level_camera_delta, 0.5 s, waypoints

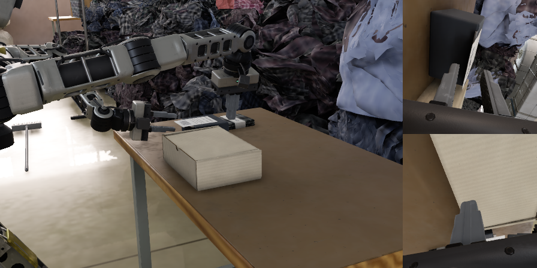R 65 331 1284, -10 96 24, -92 0 -38, 0. L -105 400 1477, 94 17 31, 16 -99 5, 30. Base. Camera 483, -1 29 96, 100 4 0

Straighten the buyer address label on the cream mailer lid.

R500500500 L520507506500500500500 B500500500
